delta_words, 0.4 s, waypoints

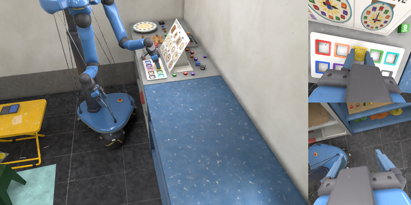R -388 1111 1385, 43 90 6, 14 0 -99, 94. L -10 1072 1765, 31 95 5, 16 0 -99, 32. Base. Camera 1884, -3 63 77, 100 4 0

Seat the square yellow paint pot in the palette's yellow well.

R right 0 L right 0 open 15 B500500500
